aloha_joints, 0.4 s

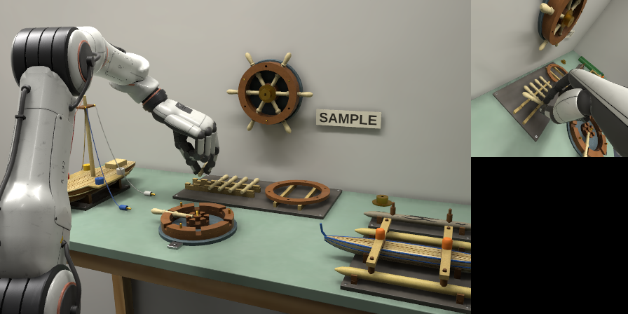R joints -19 26 78 -68 92 78, 709 73 75, 11 -1 -99, 27 -96 4, 0, tips 32 60 176, 32 86 178, 8 51 103, -13 47 96, -28 48 88. Torso joints 253. Base. Camera -350 -477 436, 89 38 -27, 38 -92 -3
[-0.337, 0.446, 1.361, -1.190, 1.604, 1.357, 0.00, 0.032, 0.060, 0.176, 0.032, 0.086, 0.178, 0.008, 0.051, 0.103, -0.013, 0.047, 0.096, -0.028, 0.048, 0.088, 0.253, 0.000, 0.000, 0.000]

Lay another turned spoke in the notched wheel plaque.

[-0.261, 0.149, 1.755, -0.980, 1.089, 1.166, 0.00, 0.032, 0.067, 0.174, 0.031, 0.079, 0.175, 0.008, 0.051, 0.103, -0.014, 0.046, 0.096, -0.027, 0.048, 0.088, 0.253, 0.000, 0.000, 0.000]
